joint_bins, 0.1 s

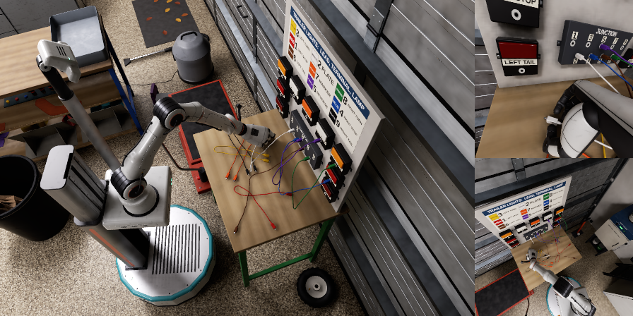R joints -38 43 101 81 -23 -9, 660 410 2, 16 40 -90, 94 -34 1, 15, tips 24 41 154, 24 93 157, 9 62 106, -14 57 94, -31 56 85. Torso joints 578. Base. Camera 557 -707 1564, -2 53 -85, 100 -5 -5

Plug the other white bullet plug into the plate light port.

128 129 128 126 128 130 29 128 128 128 128 128 128 128 128 128 128 128 128 128 128 128 128 128 128 128
